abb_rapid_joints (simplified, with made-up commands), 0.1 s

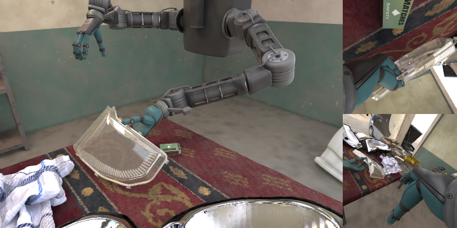R joints 91 29 -77 87 -106 63 -147, 631 -6 249, 4 15 -99, 86 49 11, 96, tips 15 -12 123, 21 106 124, 4 106 125, -13 107 122. L joints 56 57 -80 97 -24 -44 -66, 698 340 108, 88 16 45, -47 11 87, 0, tips 15 -40 124, 21 -53 125, 4 -54 125, -13 -56 122. Torso joints 365. Camera 962 910 426, -55 -72 -42, -79 61 -2
T_ROB_R: MoveAbsJ [91.1,28.5,-76.9,87.3,-106.3,63.2,-146.9], v10, fine, tool0;
T_ROB_R: g_MoveTo 96.0;
T_ROB_R: Set_thumb [14.9,-12.0,123.1];
T_ROB_R: Set_index [21.1,105.6,124.2];
T_ROB_R: Set_middle [3.9,106.3,125.3];
T_ROB_R: Set_ring [-12.6,106.7,121.6];
T_ROB_L: MoveAbsJ [55.8,57.1,-80.0,97.1,-24.1,-44.3,-66.0], v10, fine, tool0;
T_ROB_L: g_MoveTo 0.0;
T_ROB_L: Set_thumb [15.3,-39.7,124.2];
T_ROB_L: Set_index [21.2,-52.8,125.3];
T_ROB_L: Set_middle [3.8,-54.1,125.3];
T_ROB_L: Set_ring [-13.0,-55.7,121.5];
Set_torso [365.2];

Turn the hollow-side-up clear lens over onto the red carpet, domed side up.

T_ROB_L: MoveAbsJ [56.9,59.6,-81.1,100.6,-17.3,-44.0,-70.2], v150, fine, tool0;
T_ROB_L: g_MoveTo 0.5;
T_ROB_L: Set_thumb [15.3,-37.2,124.2];
T_ROB_L: Set_index [20.6,-54.4,124.8];
T_ROB_L: Set_middle [3.8,-55.6,124.7];
T_ROB_L: Set_ring [-12.5,-56.7,121.1];
